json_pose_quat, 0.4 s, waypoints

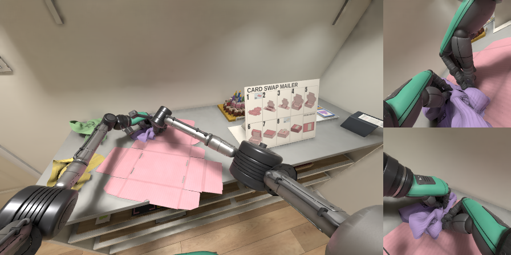R 655 121 36, 9 26 -96, 100 -2 9, 0, tips 15 40 126, 22 52 126, 4 47 126, -13 47 122, -27 49 109. L 711 154 18, 28 -32 -90, -68 60 -42, 0, tips 15 -52 121, 24 -59 128, 5 -38 120, -13 -47 122, -27 -49 109. Base. Head -6 33. Camera 145 -10 490, 75 -8 -66, -10 -99 1
{"right": {"position": [0.655, 0.121, 0.036], "rotation": [0.062, -0.703, -0.697, -0.126], "gripper": 0.000, "thumb": [0.015, 0.040, 0.126], "index": [0.022, 0.052, 0.126], "middle": [0.004, 0.047, 0.126], "ring": [-0.013, 0.047, 0.122], "little": [-0.027, 0.049, 0.109]}, "left": {"position": [0.711, 0.154, 0.018], "rotation": [0.065, -0.398, 0.891, -0.208], "gripper": 0.000, "thumb": [0.015, -0.052, 0.121], "index": [0.024, -0.059, 0.128], "middle": [0.005, -0.038, 0.120], "ring": [-0.013, -0.047, 0.122], "little": [-0.027, -0.049, 0.109]}, "base": [0.000, 0.000, 0.000], "head": [-0.102, 0.579]}

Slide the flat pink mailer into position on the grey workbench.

{"right": {"position": [0.661, 0.120, 0.042], "rotation": [0.062, -0.703, -0.697, -0.125], "thumb": [0.022, 0.088, 0.099], "index": [0.017, 0.024, 0.112], "middle": [0.006, 0.034, 0.118]}, "left": {"position": [0.711, 0.154, -0.002], "rotation": [0.057, -0.399, 0.893, -0.201], "thumb": [0.021, -0.082, 0.101], "index": [0.017, -0.024, 0.112], "middle": [0.005, -0.037, 0.119]}, "base": [0.000, 0.000, -0.001], "head": [-0.099, 0.579]}
